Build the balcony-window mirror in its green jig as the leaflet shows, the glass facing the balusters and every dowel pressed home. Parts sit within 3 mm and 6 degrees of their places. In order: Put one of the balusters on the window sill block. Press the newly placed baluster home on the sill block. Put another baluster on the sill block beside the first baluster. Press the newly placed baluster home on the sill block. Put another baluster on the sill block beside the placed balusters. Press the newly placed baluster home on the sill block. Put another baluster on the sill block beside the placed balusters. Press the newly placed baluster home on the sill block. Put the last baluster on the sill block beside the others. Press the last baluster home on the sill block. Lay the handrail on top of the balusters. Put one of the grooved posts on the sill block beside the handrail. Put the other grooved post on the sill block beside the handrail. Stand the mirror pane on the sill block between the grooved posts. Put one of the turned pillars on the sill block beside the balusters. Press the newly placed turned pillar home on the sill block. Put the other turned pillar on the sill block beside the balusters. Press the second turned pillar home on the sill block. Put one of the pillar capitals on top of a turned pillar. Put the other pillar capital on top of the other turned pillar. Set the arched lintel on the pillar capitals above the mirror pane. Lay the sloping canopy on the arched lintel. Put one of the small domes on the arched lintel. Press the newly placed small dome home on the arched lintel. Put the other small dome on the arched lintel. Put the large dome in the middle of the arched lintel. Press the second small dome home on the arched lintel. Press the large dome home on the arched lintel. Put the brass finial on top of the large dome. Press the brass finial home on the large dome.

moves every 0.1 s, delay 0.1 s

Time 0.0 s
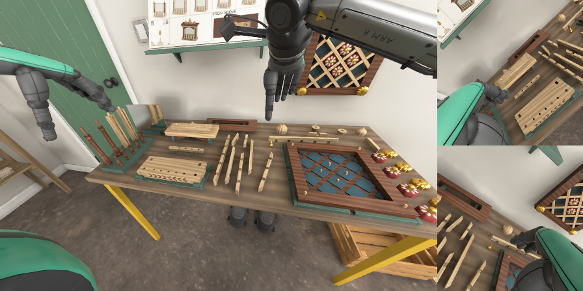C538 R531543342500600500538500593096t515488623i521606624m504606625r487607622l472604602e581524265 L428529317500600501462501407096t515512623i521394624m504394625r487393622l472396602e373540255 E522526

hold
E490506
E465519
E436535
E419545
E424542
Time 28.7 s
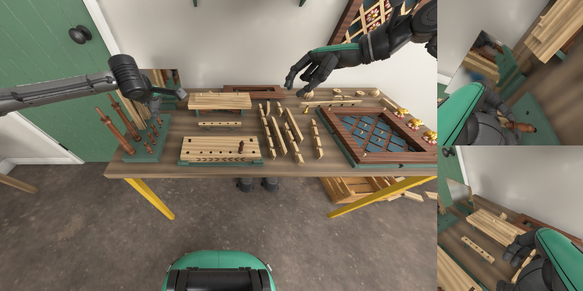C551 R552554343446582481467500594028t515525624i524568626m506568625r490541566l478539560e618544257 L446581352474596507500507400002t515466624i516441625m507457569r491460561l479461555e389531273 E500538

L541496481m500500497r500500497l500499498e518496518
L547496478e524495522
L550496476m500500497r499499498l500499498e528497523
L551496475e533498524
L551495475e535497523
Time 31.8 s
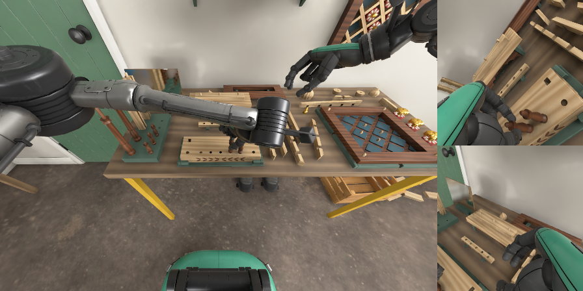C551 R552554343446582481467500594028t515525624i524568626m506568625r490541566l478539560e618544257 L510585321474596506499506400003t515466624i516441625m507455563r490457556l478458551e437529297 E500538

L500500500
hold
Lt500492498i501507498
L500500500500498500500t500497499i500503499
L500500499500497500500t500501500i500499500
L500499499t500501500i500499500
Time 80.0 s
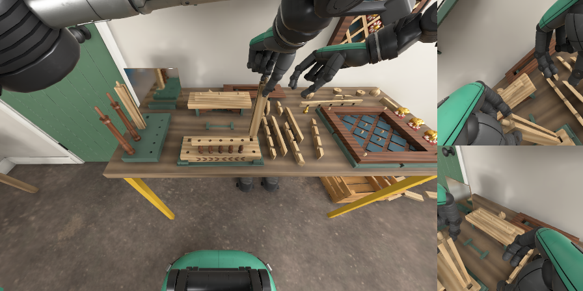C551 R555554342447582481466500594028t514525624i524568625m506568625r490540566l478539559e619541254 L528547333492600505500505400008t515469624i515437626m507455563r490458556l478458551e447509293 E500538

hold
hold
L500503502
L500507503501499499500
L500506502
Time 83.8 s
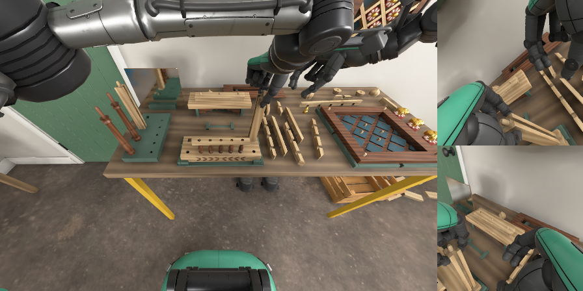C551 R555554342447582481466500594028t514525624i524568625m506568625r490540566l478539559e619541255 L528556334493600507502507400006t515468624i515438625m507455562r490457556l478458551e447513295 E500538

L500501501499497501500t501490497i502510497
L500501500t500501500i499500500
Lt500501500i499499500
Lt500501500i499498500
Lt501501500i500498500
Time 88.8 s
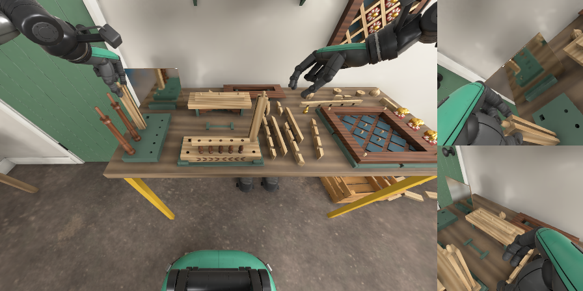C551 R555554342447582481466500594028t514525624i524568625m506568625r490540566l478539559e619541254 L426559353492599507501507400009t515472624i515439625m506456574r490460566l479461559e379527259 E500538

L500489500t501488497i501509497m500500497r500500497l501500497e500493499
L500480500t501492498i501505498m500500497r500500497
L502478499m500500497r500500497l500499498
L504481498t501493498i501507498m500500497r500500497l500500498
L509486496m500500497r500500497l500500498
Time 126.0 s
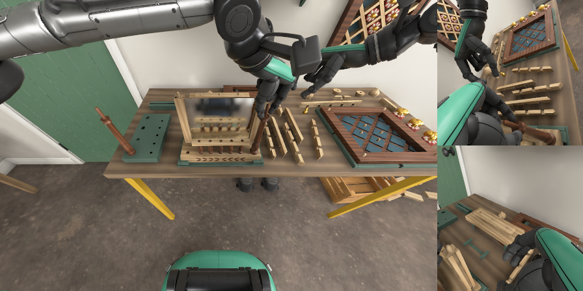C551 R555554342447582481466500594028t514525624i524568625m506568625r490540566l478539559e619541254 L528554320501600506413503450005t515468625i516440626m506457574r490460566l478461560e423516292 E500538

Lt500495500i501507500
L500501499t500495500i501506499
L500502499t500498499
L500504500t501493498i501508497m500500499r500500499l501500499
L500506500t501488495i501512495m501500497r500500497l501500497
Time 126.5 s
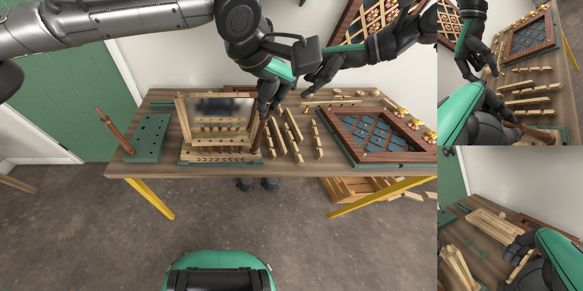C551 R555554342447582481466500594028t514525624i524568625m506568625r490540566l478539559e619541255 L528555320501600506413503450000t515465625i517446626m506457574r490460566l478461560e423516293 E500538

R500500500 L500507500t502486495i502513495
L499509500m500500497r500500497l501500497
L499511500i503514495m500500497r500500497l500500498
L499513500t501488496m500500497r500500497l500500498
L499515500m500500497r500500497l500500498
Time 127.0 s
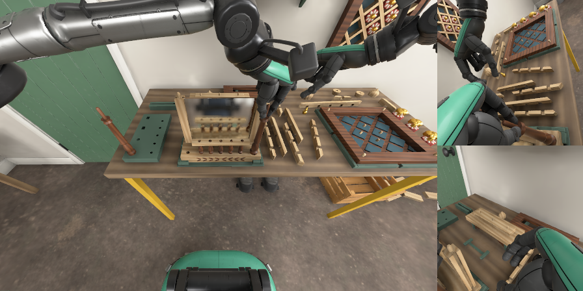C551 R555554342447582481466500594028t514525624i524568625m506568625r490540566l478539559e620541255 L528556321502600507414505450000t516463624i518446626m506457569r490460561l479461555e423517293 E500538

L500500500499500501500
Li501515494m500500497r500499497l500499498
hold
hold
L499501500i501513495m500499498r499499499l500499498
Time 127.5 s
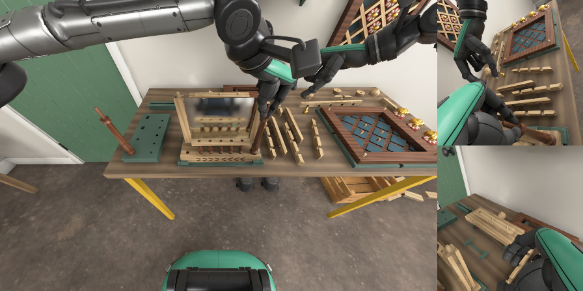C551 R555554342447582481466500594028t514525624i524568625m506568625r490540566l478539559e619541254 L528555320501600506413504450000t515464624i517446626m506457565r491459557l479460553e423517293 E500538

hold
L498501500t501493498i501508497m500500499r500499500l500500499
L498501500499498500500t501499500i501501500m500501501r501501500l500501501
Lt500501500i500499500
Lt500502500i500499500
L499501500500499501500t500503500i500498500
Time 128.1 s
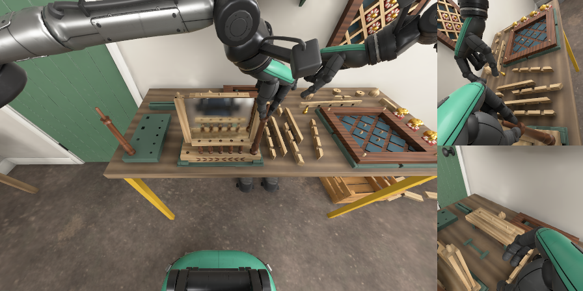C551 R555554342447582481466500594028t514525624i524568625m506568625r490540566l478539559e619541255 L528555320501600505414504449000t515464624i517445626m506457564r491460557l478460552e423517293 E500538

Lt500504500i500497500
Lt500508500i499489499m500500502r499500503l501500502
Lt500513500i498482498m500500505r499501504l501502503
Lt500510500i498481498m500500504r499499505l501501505
R500500500 Lt500504500i499491499r500500505
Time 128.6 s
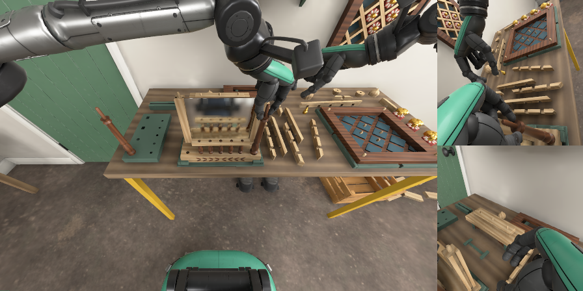C551 R555554342447582481466500594028t514525624i524568625m506568625r490540566l478539559e619541254 L528556320500600505415503448012t515473624i516435625m507457567r490460559l479461554e423517293 E500538

Li500500501m500500505r500499503l500500502
L500490500i500504501r500500502l500500502
L497478500r500500502
L485471500r500500502
L469471501l500500501e475492489
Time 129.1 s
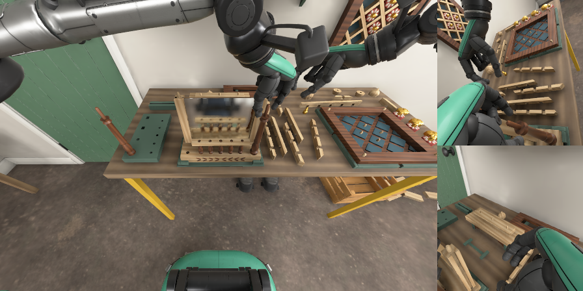C551 R555554342447582481466500594028t514525624i524568625m506568625r490540566l478539559e619541254 L527552320501600505415503448019t515477624i515428625m507457573r490460565l479461559e423515292 E500538

L454479501501501500500e462498484
L446491501e454505479
L443498501e454510476
L443500502e457513474
L444501501499501500500e458513470
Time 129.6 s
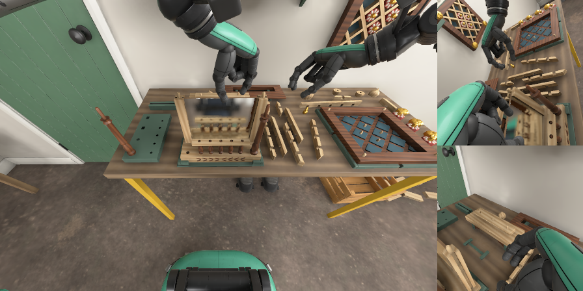C551 R555554342447582481466500594028t514525624i524568625m506568625r490540566l478539559e620541254 L505543321501600507414505449019t515477624i515429625m507457573r490460566l479461560e404516283 E500538

L444501501500501500500
L443500502
L442501501
L443500501
L443500501500501500500
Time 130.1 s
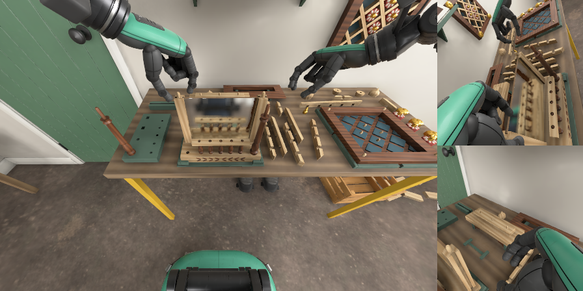C551 R555554342447582481466500594028t514525624i524568625m506568625r490540566l478539559e619541254 L475543322501600508414505449019t515477624i515429625m507457573r490460566l479461560e384523266 E500538

L443500502
L443501502e484504466
L444501502
L444500502
L450501501500501500500
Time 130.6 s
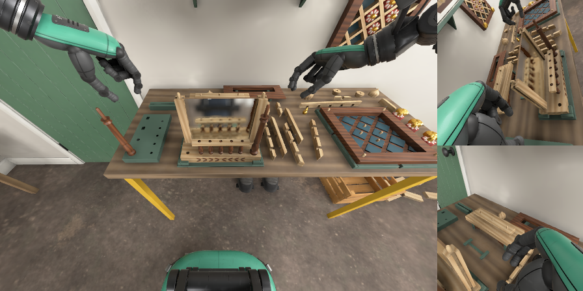C551 R555555342447582481466500594028t514525624i524568625m506568625r490540566l478539559e619541254 L445544324502600508414506450019t515477624i515429625m507457573r490460566l479461560e374527248 E500538

L457502501
L471506501
L485511500500500501500
L495510500
hold
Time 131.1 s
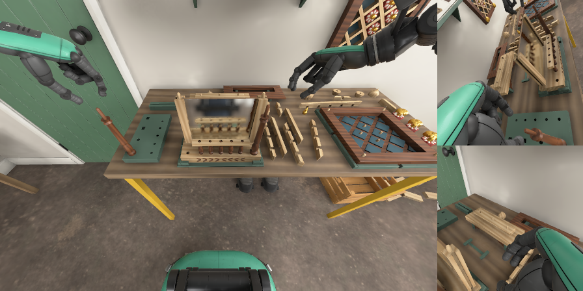C551 R555555342447582481466500594028t514525624i524568625m506568625r490540566l478539559e619541255 L426547324502600509413506451019t515477624i515429625m507457573r490460566l479461560e372529239 E500538

hold
hold
hold
L501507499
L502514498501499500500
L501518497
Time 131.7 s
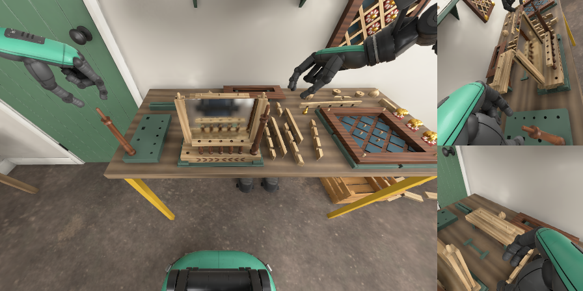C551 R555555342447582481466500594028t514525624i524568625m506568625r490540566l478539559e619541255 L426550324502600509413506451019t515477624i515429625m507457573r490460566l479461560e371530238 E500538

L501519498
L500520499
L500520499
L500516500501500500500
L500511500t500498500i500501500
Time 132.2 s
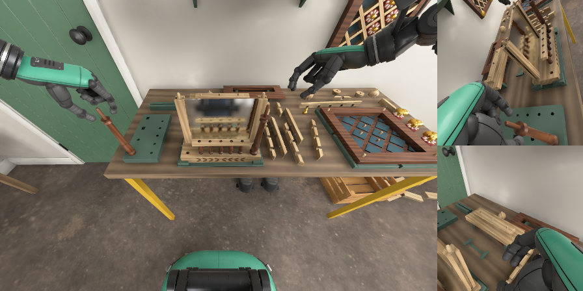C551 R555555342447582481466500594028t514525624i524568625m506568625r490540566l478539559e619541254 L426559323501600509413506450019t515477624i515429625m507457573r490460566l479461560e371531235 E500538

L500507499t500496500i500503500
hold
L500501500t500496500i500503500
Lt500497500i500503500
Lt500497500i500503500
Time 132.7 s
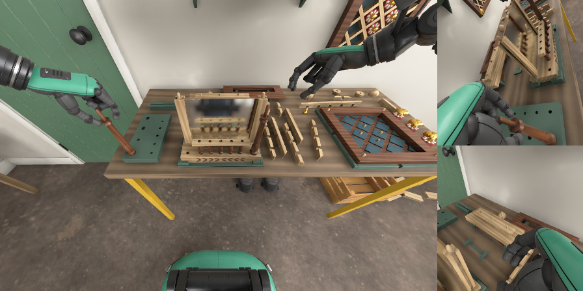C551 R555555342447582481466500594028t514525624i524568625m506568625r490540566l478539559e619541255 L426563324501599510413506450013t515472624i515431625m507457573r490460566l479461560e371531234 E500538

Lt500497500i500503500
Lt500497500i500504500
Lt500497500
Lt500497500i500504500
Lt500501500i500499500
Lt500496499i500504499r500500499l500500499
Lt501495498i501506498m500500497r500500497l501500497
hold
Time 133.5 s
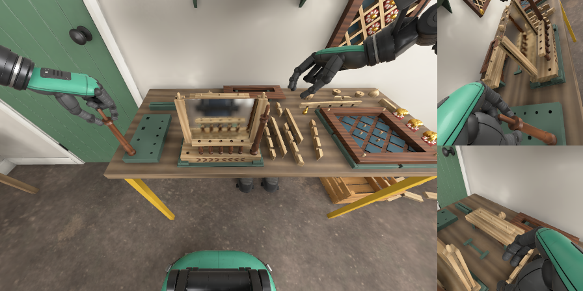C551 R555555342447582481466500594028t514525624i524568625m506568625r490540566l478539559e619541255 L426563324501599510413506450007t515468624i515436625m507457574r490460565l478461559e371531234 E500538

Lt500495499m500500497r500500497l501499497
Lm500500497r500500497l501500497
Lt500494499m500500497l500500498
Lm500500497r500500497l500499498
Li501505499m500500497
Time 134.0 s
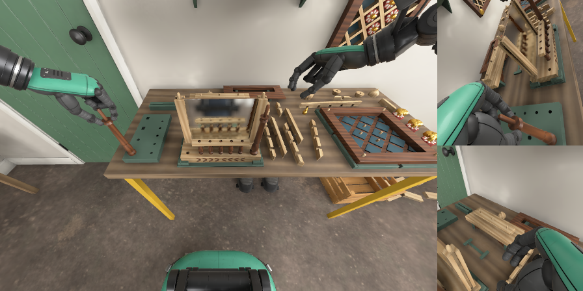C551 R555555342447582481466500594028t514525624i524568625m506568625r490540566l478539559e619541255 L426563324501599510413506450006t515468624i515437625m507457568r490460561l479461555e371531234 E500538

L500498500t501493498i501506499m500500497r500499498l500499498
L500489500r500499498
L501479500i501507498m500499498l500499499
L503477500i501508498r500499498l500499499
L506481499t501492498m500499498l500499499
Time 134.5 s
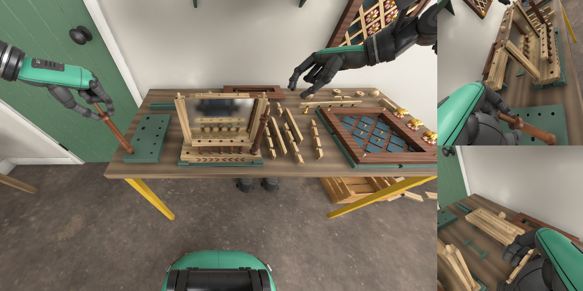C551 R555555342447582481466500594028t514525624i524568625m506568625r490540566l478539559e619541254 L426557324501599510413506450006t515467624i516437625m507456564r490459558l479459552e371531235 E500538

L512487499i501508498r499499499
L520491499r499499499
L529495498t500491498i501509498
L537496498i501509497r500499499
L545495498i501510497e505495522
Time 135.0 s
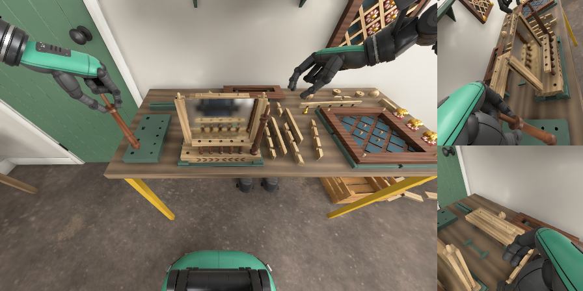C551 R555555342447582481466500594028t514525624i524568625m506568625r490540566l478539559e619541255 L436552323501599510414506450006t515467624i515437625m507455563r490458556l478458551e372530240 E500538

L551495497500500499500t501490497e508492526
L553495496t501489497
L551495496499501500500t502488496i502511497
L544495497i502512497
L537496498t501487496
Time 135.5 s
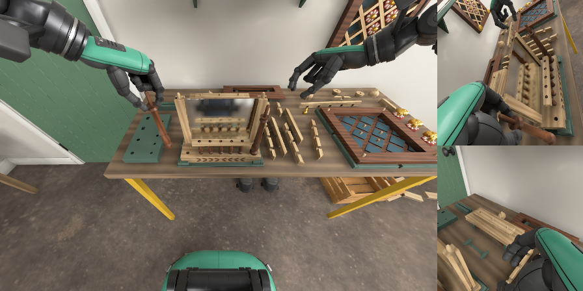C551 R555555342447582481466500594028t514525624i524568625m506568625r490540566l478539559e619541254 L465549321501600509413505451005t516467624i515437625m507455563r490457556l478458551e378526258 E500538

L527500498i502513496
L519503498
L511507499
L506509499t501487496i502514496
L502506499
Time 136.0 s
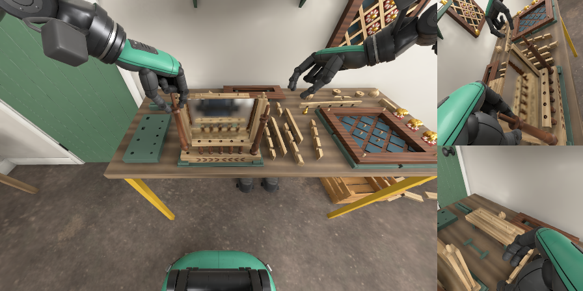C551 R555555342447582481466500594028t514525624i524568625m506568625r490540566l478539559e619541254 L474552320502600509413506451005t515467624i516438625m507455563r490457556l478458551e382526264 E500538

hold
hold
hold
L499500501500500499500
L497501502500500498500
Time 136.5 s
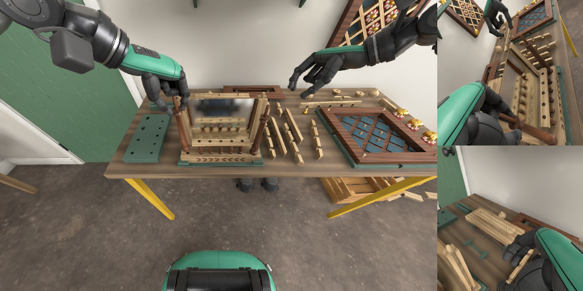C551 R555555342447582481466500594028t514525624i524568625m506568625r490540566l478539559e619541255 L474552320502600509413506451005t515467624i515438626m507455563r490457556l478458551e382527264 E500538

L495502503500500497500
L496503503500500497500
L498503502
L500504500
L500505499
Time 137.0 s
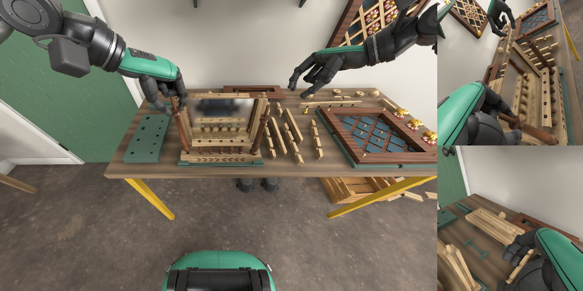C551 R555555342447582481466500594028t514525624i524568625m506568625r490540566l478539559e619541255 L473554322506599509413509451005t515467624i515438626m507455563r490457556l478458551e381528262 E500538

L500506499
L500505500
L500505500
L500505500
L500505500
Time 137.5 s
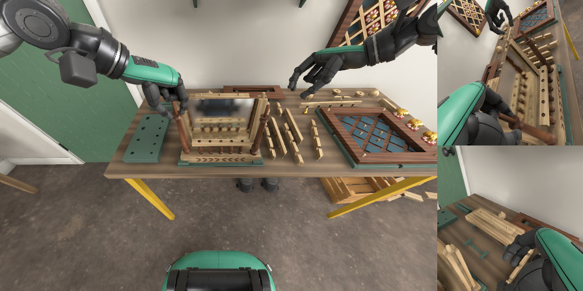C551 R555555342447582481466500594028t514525624i524568625m506568625r490540566l478539559e619541254 L473557322506599509413509451005t515467624i515438626m507455563r490457556l478458551e380529261 E500538

L500505500
L500504499
hold
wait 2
L500500500500499500500t500493498i501507498
L500500500500498500500t499500500i500501500
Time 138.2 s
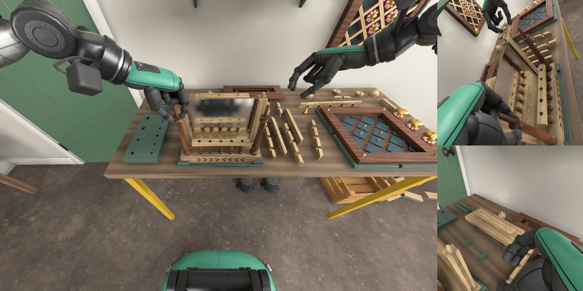C551 R555555342447582481466500594028t514525624i524568625m506568625r490540566l478539559e619541255 L473559322506599509413509451005t515467624i515438626m507455563r490457556l478458551e380530261 E500538

L500499500500498500500t500501500i500499500
Lt500501500i500498500
Lt501502500i500498500
Lt501502500i500498500
L500499499t500503500i500498500m500500501r500500501
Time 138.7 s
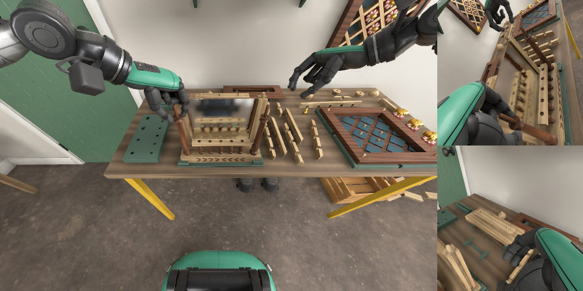C551 R555555342447582481466500594028t514525624i524568625m506568625r490540566l478539559e619541254 L473559322506599509415509449009t515470624i515435626m507455563r490457556l478458551e380530261 E500538

L501497499t500503500m500501505r500501502l500502504
L502495498500501500500m500501506r500502506l500501503
L502494498500502500500r500501504l501502506
L502494498t500495500i500506500m499500507r500501507l501501506
L501494499e500495500
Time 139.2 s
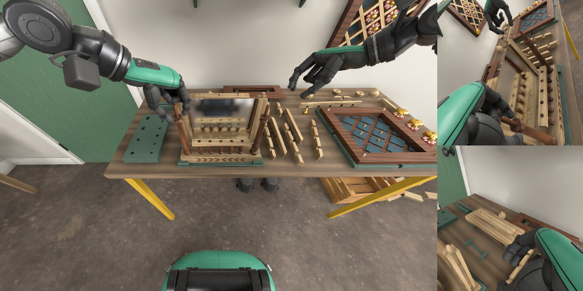C551 R555555342447582481466500594028t514525624i524568625m506568625r490540566l478539559e619541255 L474557321506599509414509450011t515472624i515434626m507457570r490459562l479461558e380529262 E500538

L500494499i500507500
L500496500t500496500i501507500
L500499500t500496500i501507500m500500501
Lt500496500i501507499
Lt500496500i501506499
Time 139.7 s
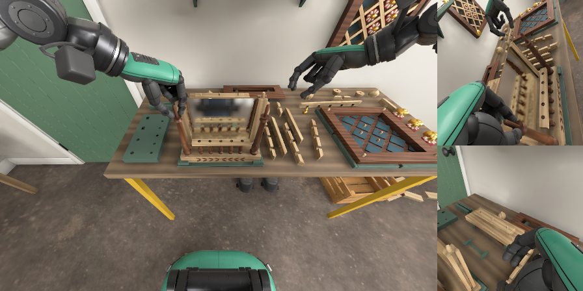C551 R555555342447582481466500594028t514525624i524568625m506568625r490540566l478539559e619541254 L474555321506599509414509450000t516465624i516444626m506457574r490459566l479461560e380528262 E500538

L500502500t500498499
L500504500t500493497i501508497m500500498r500500499l500500498
L500506500t501489496i502513495m500500497r500500497
L500508500t501487496i502514495m500500497l501500497
L500510500m500500497r500500497
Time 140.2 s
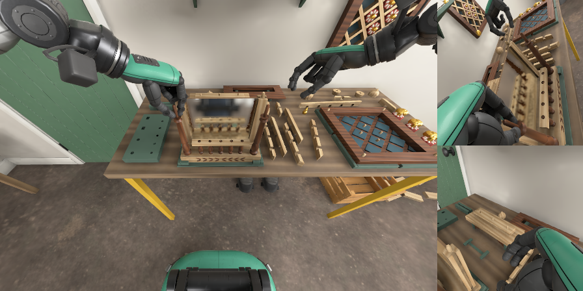C551 R555555343447582481466500594028t514525624i524568625m506568625r490540566l478539559e619541255 L474556321506599510414510450000t515463624i516445626m506457572r490459563l479461558e380528262 E500538

L500512500t502489497m500500497r500500497l501499497
L499514500i503514494m500500497
L500500501500500500500m500500497r500500497l500500498
L500500501t502490497m500500497l500500498
L500501501m500500497r500499497l500500498
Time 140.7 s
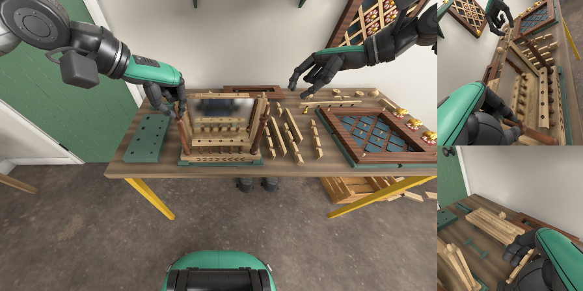C551 R555555342447582481466500594028t514525624i524568625m506568625r490540566l478539559e619541254 L474555321506599510414510450000t515463624i518446626m506456567r490460559l479460554e380528261 E500538

hold
Li501513495m500499497r500499498l500499498
hold
L499501500499500500500t501492498i501509497m500500499
L499501500499499500500t500498499i500503499m500501501l500501501
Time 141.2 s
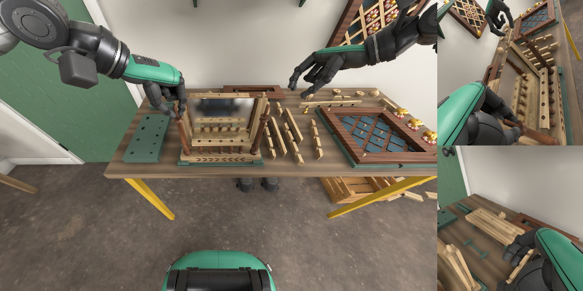C551 R555554342447582481466500594028t514525624i524568625m506568625r490540566l478539559e619541255 L474556321506599510414510450000t515463624i517445626m506455563r490458557l478459552e380528261 E500538

L499501500500498500500t500501500i501500500r500500501
Lt500502500i500499500m500500501
Lt500503500i500499499m500500501
Lt500504500i500498499
Lt500508501i499492500m500500502r500501502l501500502
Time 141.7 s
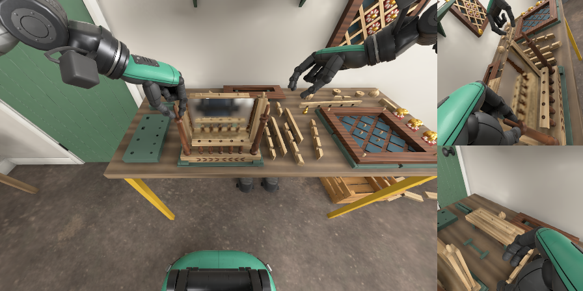C551 R555555342447582481466500594028t514525624i524568625m506568625r490540566l478539559e619541255 L474556321506599510415510449000t515464623i517443626m506456565r490459558l478460553e380528261 E500538

Lt500516501i498486500m500499504r500500503l501501504
L500500499t500518501m500500504r500501503
Lt500508500m500499504
Lt500499500i499498500m500500502r500500502l500500502
L499492500m500500502r500500502
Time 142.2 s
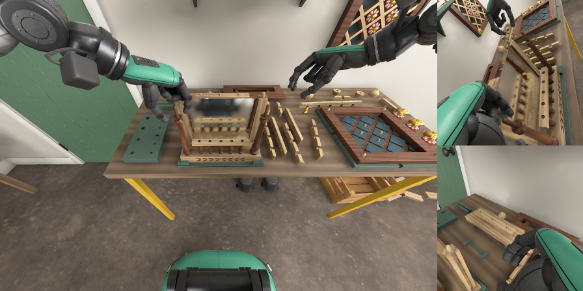C551 R555554342447582481466500594028t514525624i524568625m506568625r490540566l478539559e619541254 L474556321506599510415510449023t515480624i515429625m506456570r491460561l479461557e380528261 E500538

L498483500m500500502l500500502
L492473500m500500502r500500502
L485468500m500500502l500500502
L480471500m500500502r500500502
L479479499r499500502
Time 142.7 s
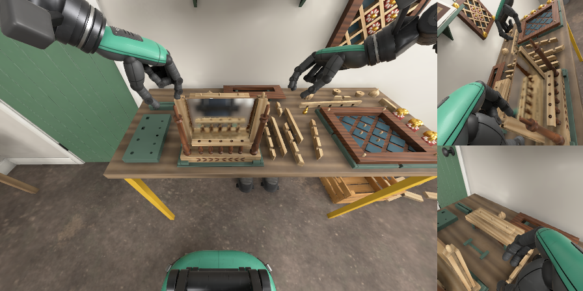C551 R555555342447582481466500594028t514525624i524568625m506568625r490540566l478539559e619541254 L469544321506599510415510449020t515477624i515428626m506456573r491459564l478461559e380526260 E500538

L484492499m500500501
L492503500r500500501
L497506500
hold
L500501500
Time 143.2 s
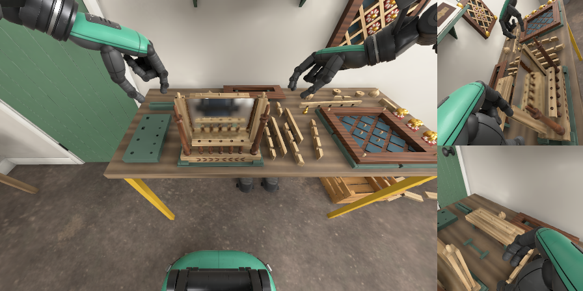C551 R555555342447582481466500594028t514525624i524568625m506568625r490540566l478539559e619541254 L463542321506599510415510449020t515477624i515428626m506456574r490460566l478461560e378526256 E500538

hold
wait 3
Lt500506501i501492501m499500508
Lt499518502i502483502m499491529
Lt500528500i505475500m498465546
Lt500528497i506478498m501441539
